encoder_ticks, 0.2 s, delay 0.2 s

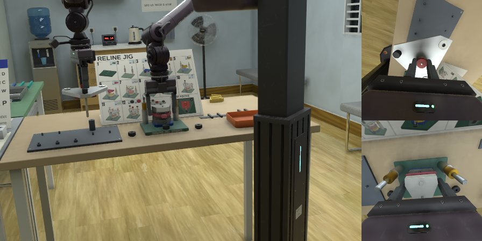R joints 70 10 -114 84 -61 -18 22, 375 -3 65, 0 0 -100, -61 -79 0, 83. L joints 93 40 -117 89 -65 3 25, 512 234 197, 0 0 -100, 92 -39 0, 26. Torso joints 897. Base. Camera -602 1089 413, 61 -75 -26, -78 -62 -5
2839,2157,754,3009,1353,1846,2303,83,3111,2508,714,3057,1313,2081,2337,26,897,0,0,2048

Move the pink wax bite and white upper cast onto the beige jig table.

2845,2157,752,3016,1352,1848,2310,61,3112,2509,714,3059,1311,2081,2338,0,897,0,0,2048
